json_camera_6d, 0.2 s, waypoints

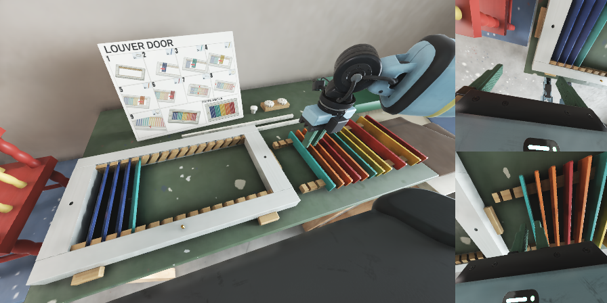R 248 -29 456, 0 64 77, 96 -21 18, 16. L -396 123 195, 0 63 77, 96 -22 18, 110. Base. Camera 1257, 0 -63 -77
{"right": {"position": [0.248, -0.029, 0.456], "rotation": [-0.282, -0.738, 0.613, 0.959, -0.214, 0.184], "gripper": 0.016}, "left": {"position": [-0.396, 0.123, 0.195], "rotation": [-0.278, -0.742, 0.609, 0.960, -0.216, 0.176], "gripper": 0.110}, "base": [0.000, 0.000, 0.000]}

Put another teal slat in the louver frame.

{"right": {"position": [0.249, -0.027, 0.459], "rotation": [-0.282, -0.737, 0.614, 0.959, -0.218, 0.179], "gripper": 0.016}, "left": {"position": [-0.396, 0.122, 0.195], "rotation": [-0.278, -0.742, 0.610, 0.960, -0.215, 0.176], "gripper": 0.110}, "base": [0.000, 0.000, 0.000]}
